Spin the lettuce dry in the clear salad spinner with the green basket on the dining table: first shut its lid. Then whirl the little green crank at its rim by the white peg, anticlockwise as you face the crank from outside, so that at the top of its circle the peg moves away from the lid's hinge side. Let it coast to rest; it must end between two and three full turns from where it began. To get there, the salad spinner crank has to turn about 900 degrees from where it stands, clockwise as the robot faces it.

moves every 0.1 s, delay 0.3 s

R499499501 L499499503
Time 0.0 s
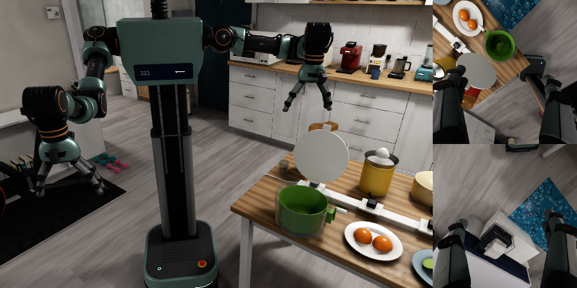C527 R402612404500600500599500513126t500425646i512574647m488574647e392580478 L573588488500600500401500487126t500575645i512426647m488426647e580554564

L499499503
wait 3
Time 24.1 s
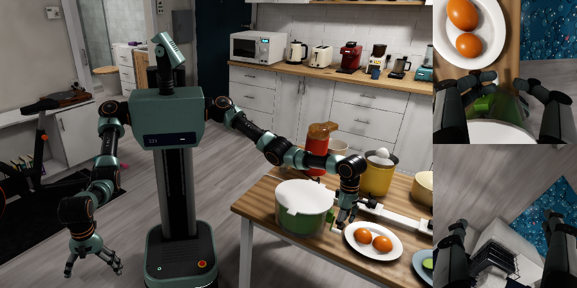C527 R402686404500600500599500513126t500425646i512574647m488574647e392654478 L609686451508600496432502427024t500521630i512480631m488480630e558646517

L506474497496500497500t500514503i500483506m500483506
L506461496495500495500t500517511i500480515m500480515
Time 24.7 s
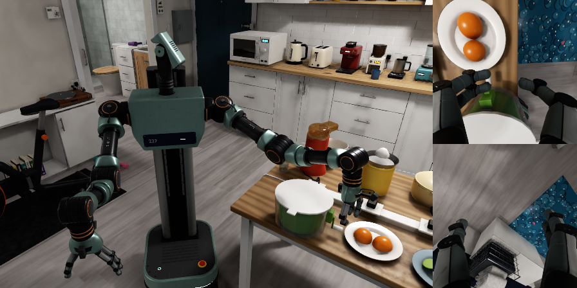C527 R402686404500600500599500513126t500425646i512574647m488574647e392654478 L612677450512599491432501427049t500533633i512466637m488466637e559643516

L499472501497500498500
L499484502
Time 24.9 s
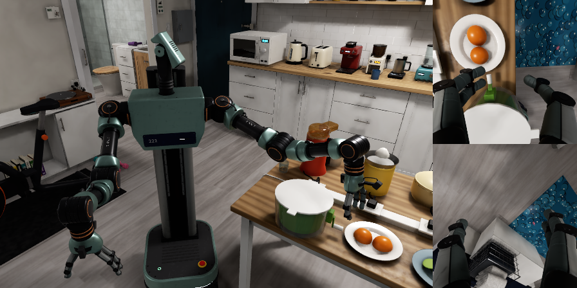C527 R402686404500600500599500513126t500425646i512574647m488574647e392654478 L613666449515598486432500427067t500543643i512459645m488459645e561640516

hold
hold
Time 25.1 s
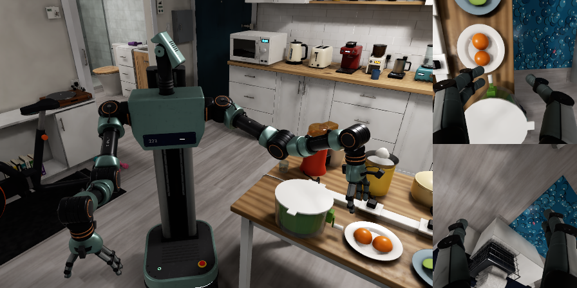C527 R402686404500600500599500513126t500425646i512574647m488574647e392654478 L613658449517597483432499427072t500546646i512457646m488457646e561637515

hold
hold
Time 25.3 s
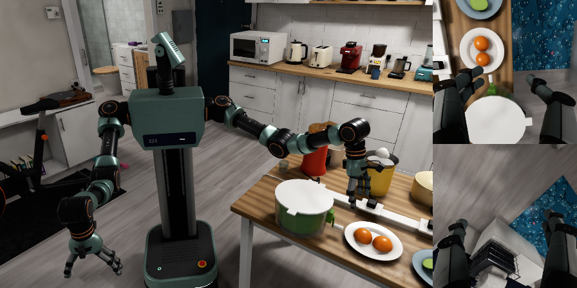C527 R402686404500600500599500513126t500425646i512574647m488574647e392654478 L613654449518597482432499427073t500546646i512456646m488456647e561636515

hold
hold
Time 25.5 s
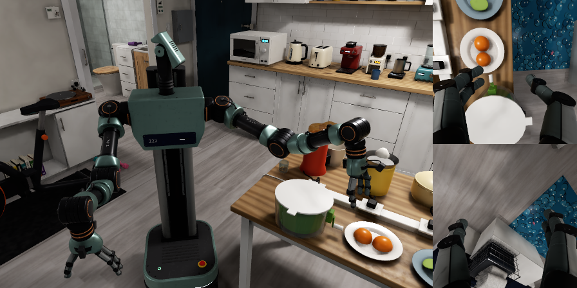C527 R402686404500600500599500513126t500425646i512574647m488574647e392654478 L613654449518597482432499427073t500546645i512456646m488456647e561636515

hold
hold
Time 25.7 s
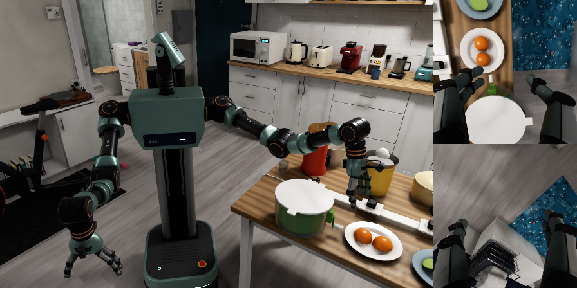C527 R402686404500600500599500513126t500425646i512574647m488574647e392654478 L613654449518597482432499427073t500545645i512456646m488456647e561636515

hold
hold
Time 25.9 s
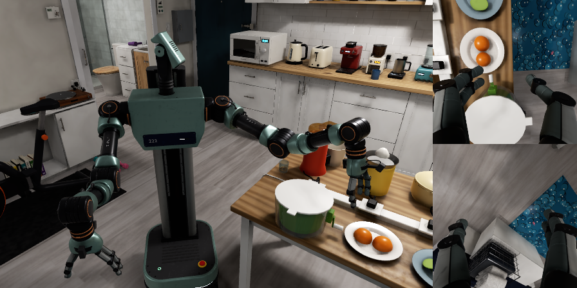C527 R402686404500600500599500513126t500425646i512574647m488574647e392654478 L613654449518597482432499427073t500545645i512456646m488456647e561636515

hold
hold
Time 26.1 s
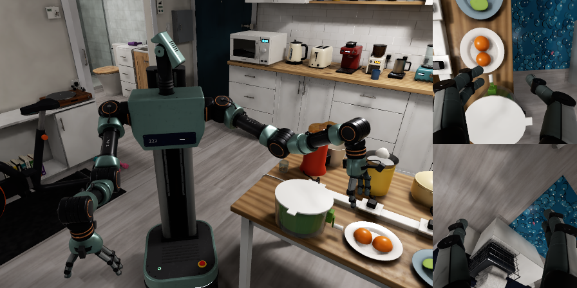C527 R402686404500600500599500513126t500425646i512574647m488574647e392654478 L613654449518597482432499427073t500545645i512456646m488456647e561636515

done
